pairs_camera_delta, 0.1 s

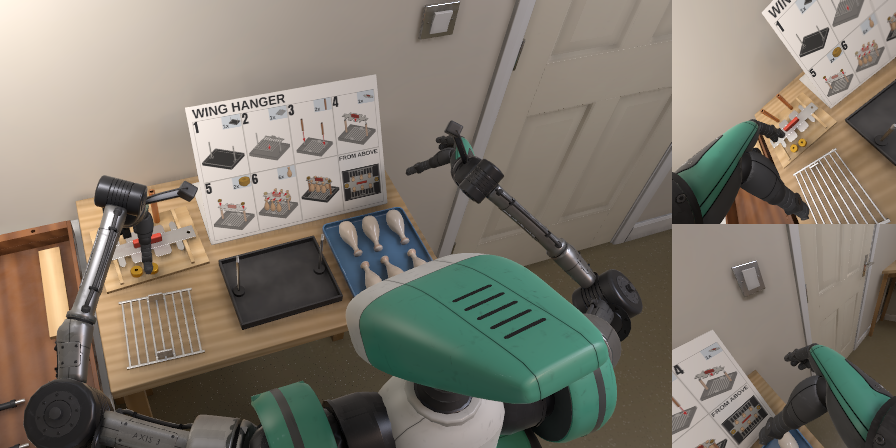R 189 -141 1405, -65 3 76, 61 -56 55, 96, tips 15 -12 123, 21 106 124, 4 106 125, -13 107 122, -28 104 102. L -350 41 1237, -2 77 64, 31 61 -73, 96, tips 15 11 123, 23 -103 125, 6 -106 125, -10 -40 66, -21 -39 60. Base. Camera 1166, 8 -65 -76

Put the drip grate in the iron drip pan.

R: position x=+0 y=+0 z=+0 index index_x=+0 index_y=+0 index_z=+0 ring ring_x=+0 ring_y=+0 ring_z=+0 | L: position x=-1 y=+5 z=+6 grip=-2 thumb thumb_x=+0 thumb_y=-5 thumb_z=+1 index index_x=+0 index_y=+5 index_z=+0 middle middle_x=+0 middle_y=+4 middle_z=+0 ring ring_x=+0 ring_y=+0 ring_z=+0 little little_x=+0 little_y=+0 little_z=+0 | base forward=+0 left=+0 turn_left=+0.0
